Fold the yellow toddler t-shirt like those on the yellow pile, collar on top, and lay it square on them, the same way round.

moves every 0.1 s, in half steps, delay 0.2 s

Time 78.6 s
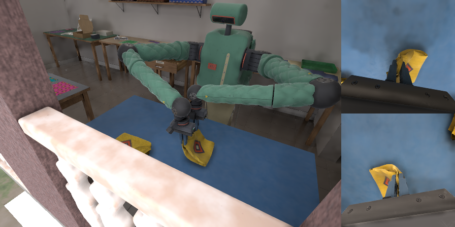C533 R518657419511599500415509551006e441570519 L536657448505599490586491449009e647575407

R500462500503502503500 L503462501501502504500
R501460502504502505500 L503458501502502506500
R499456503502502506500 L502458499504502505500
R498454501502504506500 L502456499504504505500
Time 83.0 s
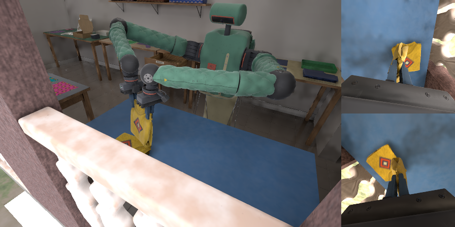C533 R453622452501599486579508561006e418545579 L474622426491600500422493438008e607570414

R481496511492532501500e496504512 L450496492492530503500
R481496511492530501500e497502510 L449496493492532501500
R484496510492530501500e498504507 L450496497492530501500
R484496508491530499500e498506505 L450498497490530502500
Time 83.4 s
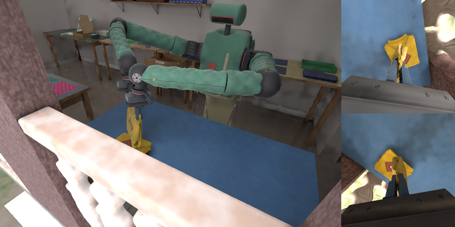C533 R448622454497598481591511541006e417545585 L462622424490599497410490458008e596571418

R485496505491530499500 L452498496490530502500
R487496505491530499500 L452496496491530499500
R488498502493530498500 L454496497491528499500
R487496500493528498500 L457496499491528499500e436506536
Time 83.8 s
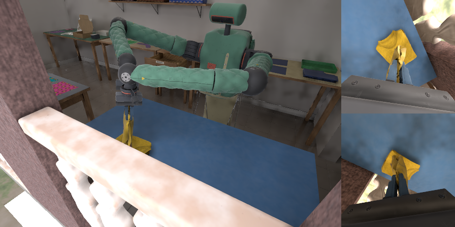C533 R444622456493597476597512519006e417544589 L451622423489599493403488480008e586570423

R489496500491528499500 L457496499491528499500e437506538
R490496502491528499500 L457498499491528499500e438508540
R491498499493528498500 L457498499489528500500
R490500497492528496500 L460498500489528500500
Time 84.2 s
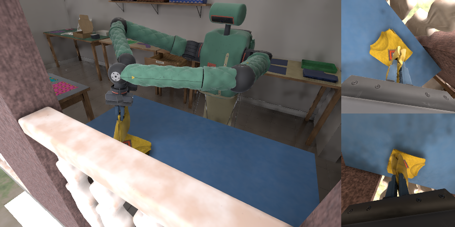C533 R441622456489595472599511497006e416545591 L440622422490599490401490501008e575570429

R492500495490526497500e500506487 L460498502491528499500
R492500495490526497500e502502487 L462502501490526497500
R494500494493524498500 L465502502489524498500
R494500494495522498500 L469500503489522500500
